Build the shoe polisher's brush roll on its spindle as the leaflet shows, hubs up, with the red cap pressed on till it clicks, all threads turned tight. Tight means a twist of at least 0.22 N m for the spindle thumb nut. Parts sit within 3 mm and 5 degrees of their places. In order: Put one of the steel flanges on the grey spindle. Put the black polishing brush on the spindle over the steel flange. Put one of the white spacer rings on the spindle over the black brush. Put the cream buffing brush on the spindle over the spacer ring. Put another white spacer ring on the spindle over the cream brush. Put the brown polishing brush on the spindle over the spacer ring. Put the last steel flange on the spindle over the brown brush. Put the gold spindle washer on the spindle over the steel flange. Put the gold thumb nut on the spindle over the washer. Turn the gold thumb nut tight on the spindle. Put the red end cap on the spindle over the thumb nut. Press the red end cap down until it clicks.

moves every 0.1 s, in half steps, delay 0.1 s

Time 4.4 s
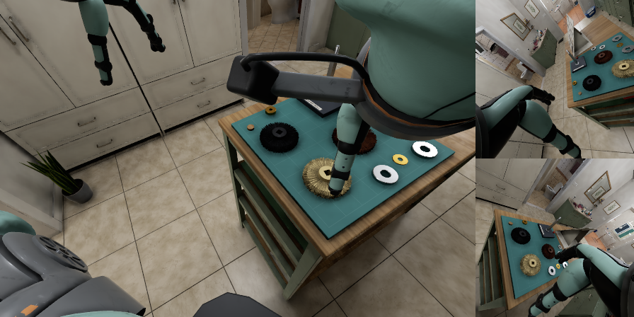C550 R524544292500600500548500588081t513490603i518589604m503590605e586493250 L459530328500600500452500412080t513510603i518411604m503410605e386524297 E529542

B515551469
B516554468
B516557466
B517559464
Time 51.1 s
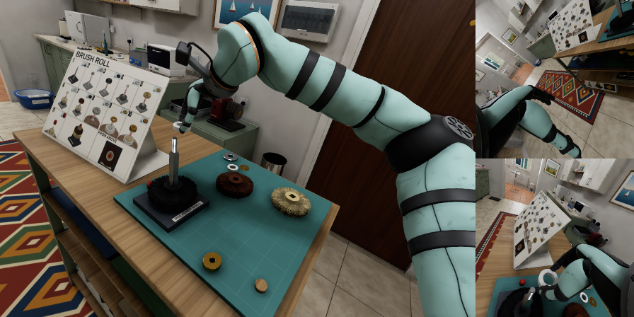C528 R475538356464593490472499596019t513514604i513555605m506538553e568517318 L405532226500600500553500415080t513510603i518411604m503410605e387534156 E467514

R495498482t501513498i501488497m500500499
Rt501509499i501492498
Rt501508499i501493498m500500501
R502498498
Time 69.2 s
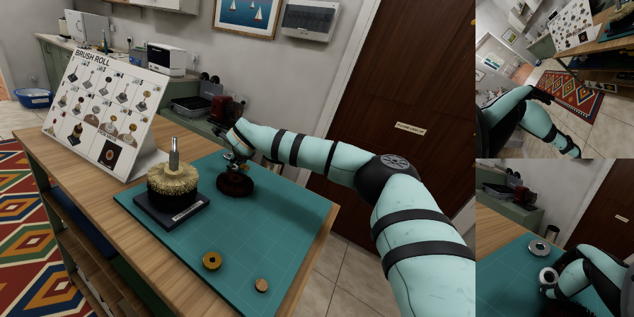C529 R510585400470593522560500580019t513517604i513560605m506536562e568537324 L406531225500600500553500415080t513510603i518411604m503410605e387533156 E467514

Rt500511498i501489498m500500497
R500496498t501513497i502487497
R498484494t501514497i501486497m500500497
R493468486500498500500m500500497
R483454471500494500500
R470446455500490500500m500500497
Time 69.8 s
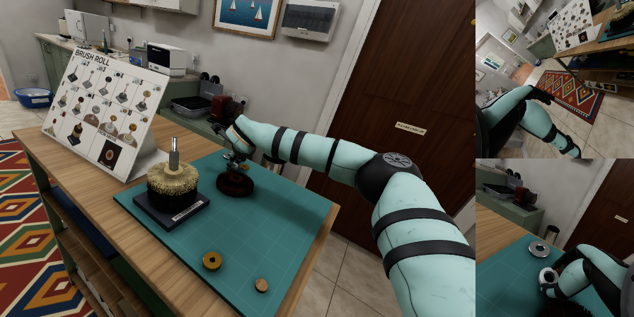C529 R509582399470593522560500580017t513518604i512559605m506536559e568535324 L406531225500600500553500415080t513510603i518411604m503410605e387533155 E467514

R462438446500488500500
R457432442500486500500
R455430442500484500500t501514497m500500498
R455428442498484500500
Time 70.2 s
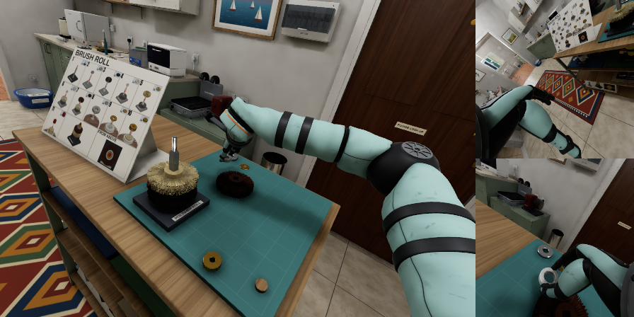C529 R501570388468593520552500585017t513518604i512559605m506536556e569529322 L406531225500600500553500415080t513510603i518411604m503410605e387533156 E467514

R457426444498484500500
R457426444500484500500m500501498
R455426444500484500500
R456426446498482500500
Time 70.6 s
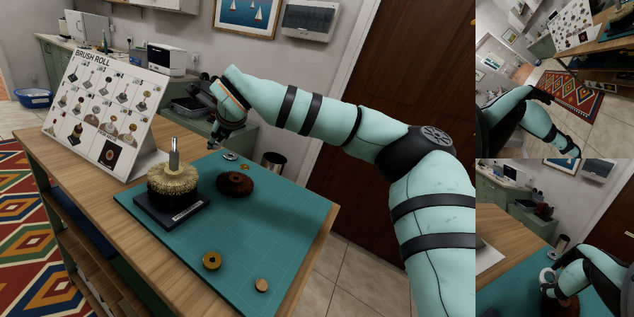C529 R492554375466593516542500591017t513518604i512559605m506537554e567522320 L406531225500600500553500415080t513510603i518411604m503410605e387533156 E467514

R453432442498482500500
R451442438500482500500
R453458438500484500500
R457476438500486500500
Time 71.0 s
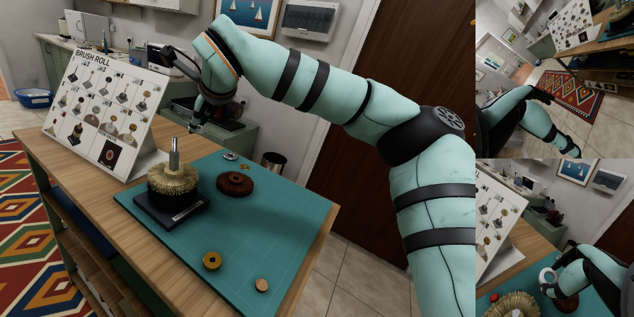C528 R482540362464593511529500596017t513518604i512559605m506538553e563515318 L406531225500600500553500415080t513510603i518411604m503410605e387533156 E467514

R468490451500488500500
R481498469
R493500484498496502500
hold
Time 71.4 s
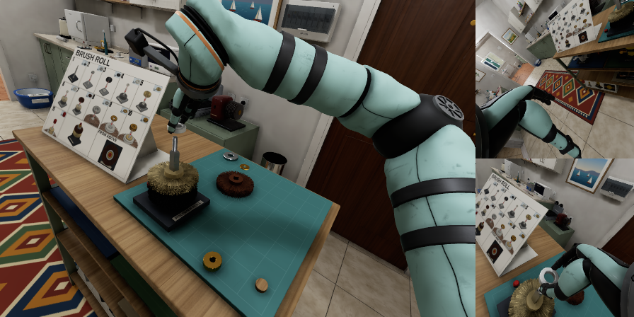C528 R474538351464593508521500598017t513518604i512559605m506538553e559512317 L406531225500600500553500415080t513510603i518411604m503410605e387533156 E467514

R504496500500500500500
hold
R502500498
R502510500
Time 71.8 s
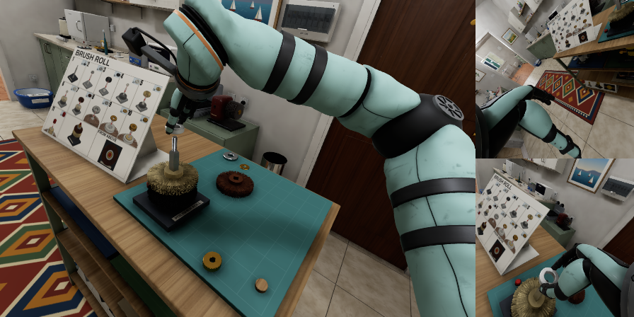C528 R474538351463593508521500598017t513518604i512559605m506538553e559512317 L406531225500600500553500415080t513510603i518411604m503410605e387533156 E467514

R504520502
R504530500
R502538498
R502536500
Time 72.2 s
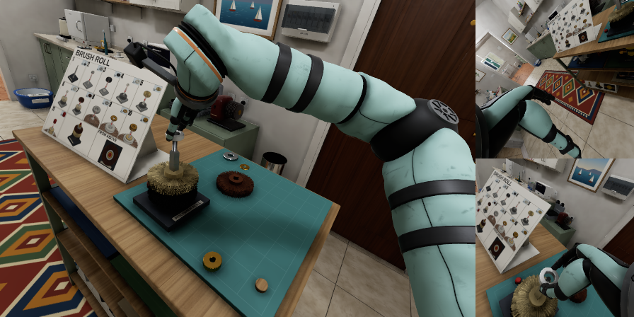C528 R474542351464593508521500598017t513518604i512559605m506538553e560514318 L405531225500600500553500415080t513510603i518411604m503410605e387533156 E467514

R504532500
R504530498
R502530498t500514497i503486496
R502536498
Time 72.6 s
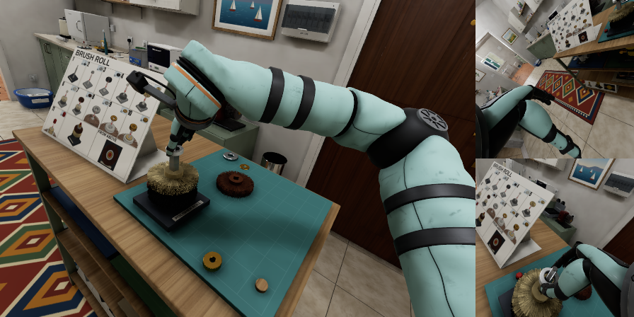C529 R474550351463593508521500598017t513518604i512559605m506538553e560517320 L406531225500600500553500415080t513510603i518411604m503410605e387533156 E467514

R502540498
R502534500
R502520498
R502508498
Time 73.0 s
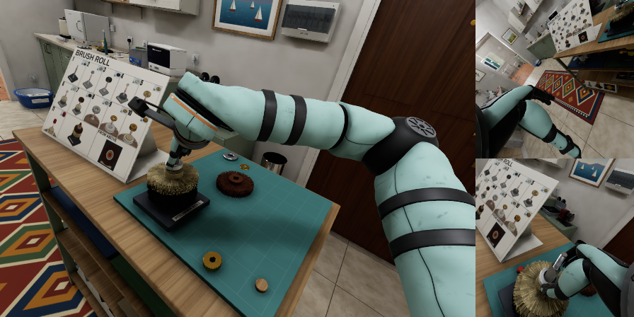C529 R474559351464593508521500598017t512518604i514559605m506538553e561521321 L406531225500600500553500415080t513510603i518411604m503410605e387533156 E467514

hold
hold
hold
hold
hold
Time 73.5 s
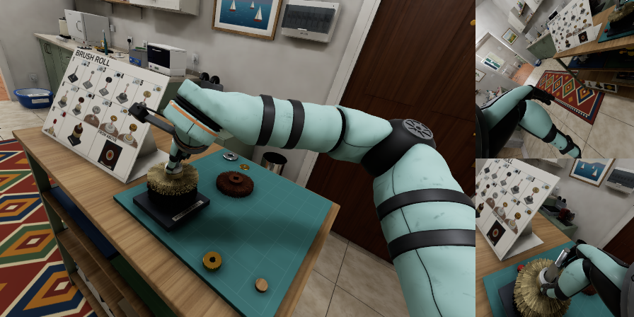C528 R474560351463593508521500598017t512518604i514559605m506538553e561522321 L405531225500600500553500415080t513510603i518411604m503410605e387533156 E467514

hold
R504498500
Rt502514497i501487497
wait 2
Rt501507499i501493499
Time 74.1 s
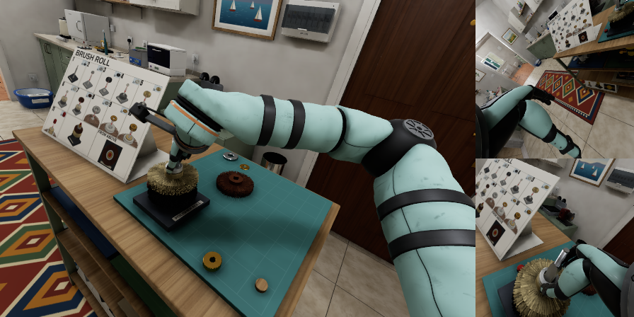C528 R474560351463593508521500598018t513518604i513559605m506538553e561522321 L405531225500600500553500415080t513510603i518411604m503410605e387533156 E467514

Rt499500500i501500500
Rt499499500i500501500
Rt500498500i500501500
Rt500498500i500502500
Rt500497500i500502500
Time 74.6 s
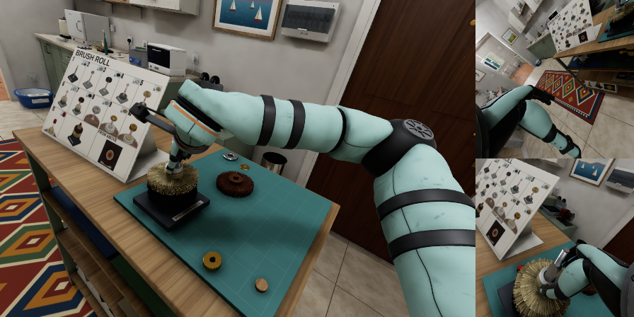C528 R475560351463593508521500598021t513516605i514561606m506538553e561522321 L405531225500600500553500415080t513510603i518411604m503410605e387533156 E467514

Rt500493500i500507500m500499504
Rt500494500i499507500m500499506
Rt500496500m500499506
Rm500500505
Rm500500504
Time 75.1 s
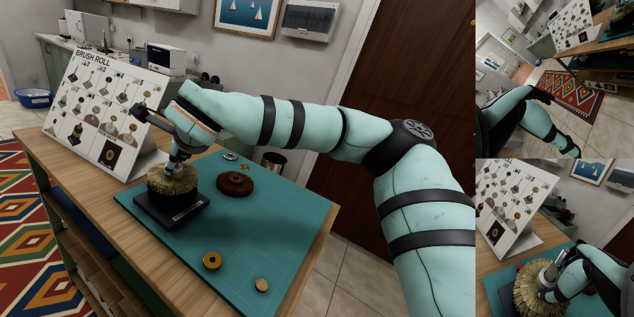C528 R474560351463593508521500598030t512510605i513568606m506536558e561522321 L406531225500600500553500415080t513510603i518411604m503410605e387533156 E467514

hold
R504490498
R508480498
R522478497500498500500
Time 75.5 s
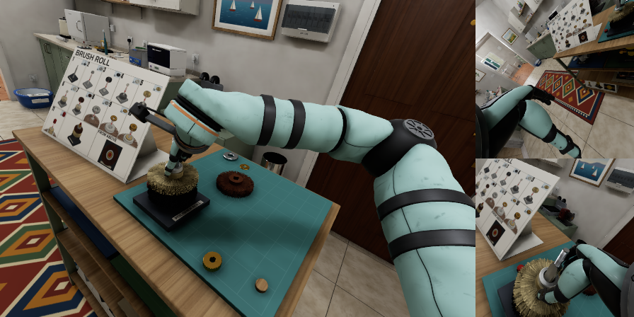C529 R475560351463593508521500598031t512509605i513569606m506536562e561521321 L406531225500600500553500415080t513510603i518411604m503410605e387533156 E467514

R542490500
R564502509500498500500
R581508520500496500500
R586512534
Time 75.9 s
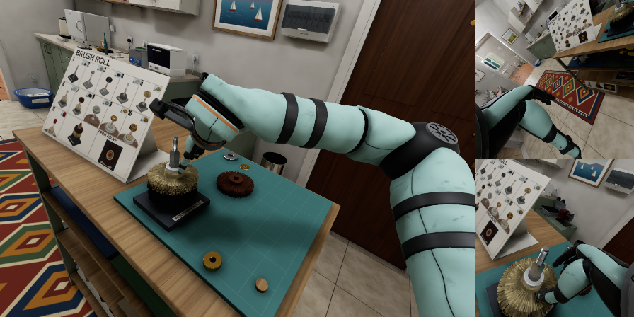C528 R483558352463593507519500598031t512509605i513569606m506536562e570521320 L406531225500600500553500415080t513510603i518411604m503410605e387533156 E467514

R582520548500498500500
R577526559500496500500
R571532561
R567534557500498500500
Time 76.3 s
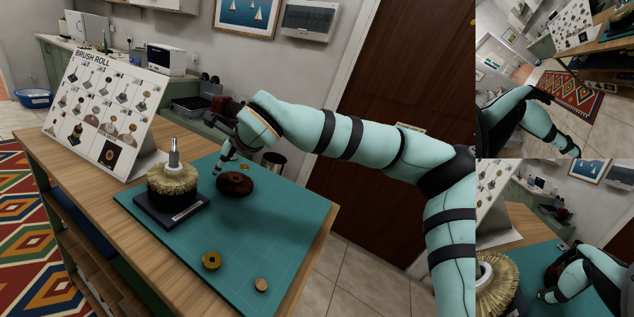C528 R500563363463593506516500599031t512509605i513569606m506536562e585526315 L405531225500600500553500415080t513510603i518411604m503410605e387533156 E467514

R562534551500498500500
R550530540
R535522524502500500500
R521510511
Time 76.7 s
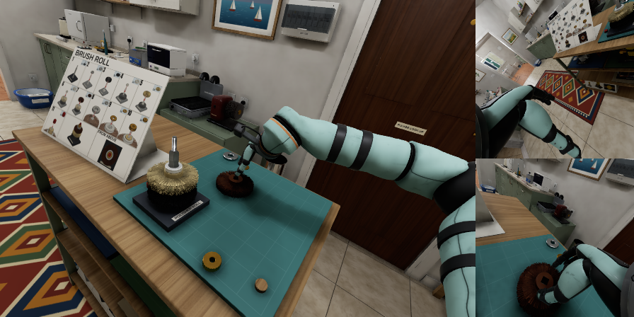C529 R512571375463593505515501599031t512509605i513569606m506536562e591530313 L405531225500600500553500415080t513510603i518411604m503410605e387533156 E467514

R508502504
hold
hold
hold
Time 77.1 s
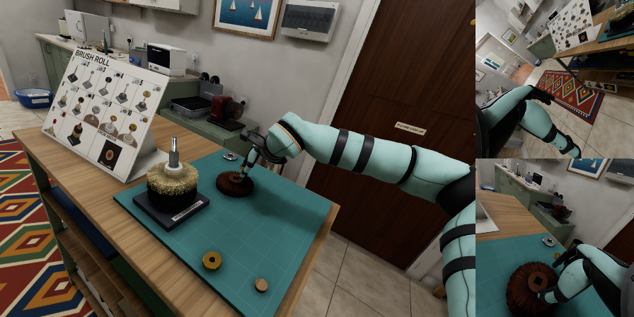C529 R515573377463593506515500599031t512509605i513569606m506536562e592530312 L405531225500600500553500415080t513510603i518411604m503410605e387533156 E467514

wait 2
R500496496500498500500
hold
R500496498500500500500
R500496498
hold
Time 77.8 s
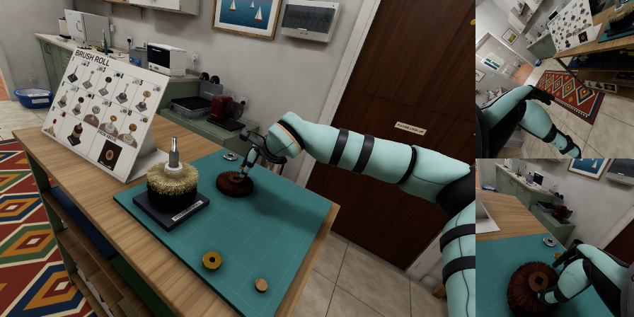C529 R515573377463593505514500599031t512509605i513569606m506536562e592530312 L405531225500600500553500415080t513510603i518411604m503410605e387533156 E467514

R500498498t500499500i500502500
R496508498
R492520500
R490528500
R490528500
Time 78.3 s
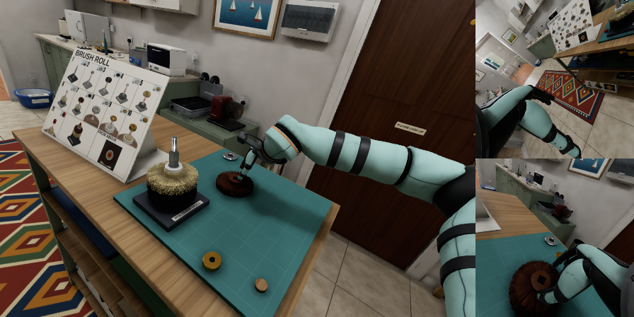C528 R513575377463593505514500599032t512509605i513570606m506536562e591531313 L405531225500600500553500415080t513510603i518411604m503410605e387533156 E467514

R492520500
R494512498
R498504498
R500500498
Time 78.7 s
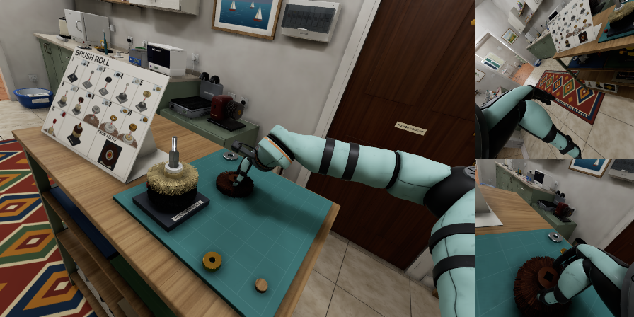C529 R511580377463593505514500599032t512508605i513571606m506536562e590533314 L405531225500600500553500415080t513510603i518411604m503410605e387533156 E467514

Re494494502
hold
hold
Rt500503500i500498500
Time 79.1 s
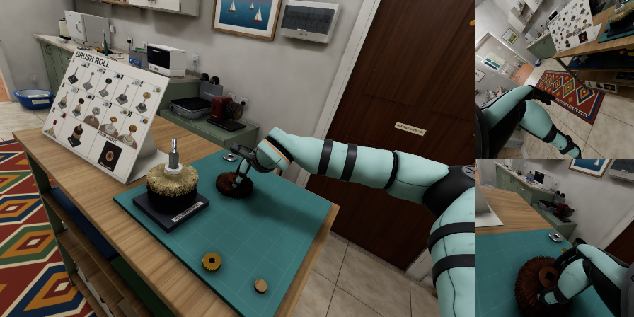C528 R511581377463593505514500599032t512508605i513571606m506536562e589532315 L405532226500600500553500415080t513510603i518411604m503410605e387534156 E467514

Rt500505500i500496500
Ri500496500
Rt500505500i500495500
Rt500504500i500495500
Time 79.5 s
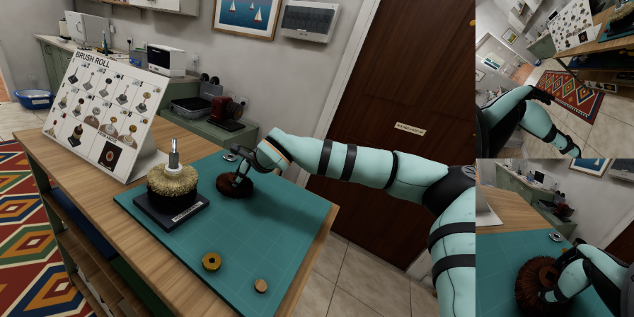C528 R511581377463593505514500599027t513512605i513567606m506536562e589532315 L405532226500600500553500415080t513510603i518411604m503410605e387534156 E467514

Rt500504500i500495500
Rt500504500i500499500
Rt500506499i500493499
Rt501513497i502486497m500500498
Rt501519496i502480495m500500497
R500494498t501518496
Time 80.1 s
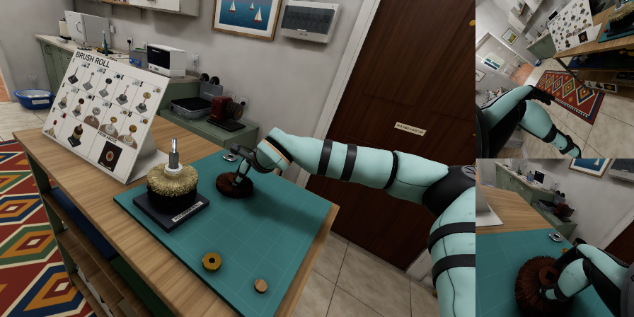C528 R511581377463593505514500599022t513516604i513563605m506536561e589532315 L405532226500600500553500415080t513510603i518411604m503410605e387534156 E467514

R498480494t501519496i502480495m500500497
R494462490500502500500m500500497
R483440481500506500500
R471424471500510500500t502520495m500500497
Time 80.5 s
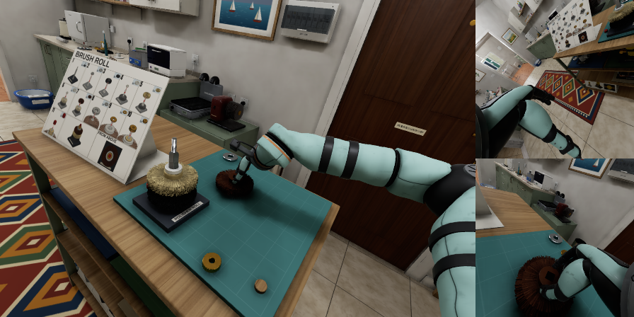C528 R510578376463593506515500599021t512516604i512562605m506536558e589531314 L405532226500600500553500415080t513510603i518411604m503410605e387534156 E467514

R465410468500516500500
R465404468500518500500
R463402468500520500500m500501498
R461402468500522500500
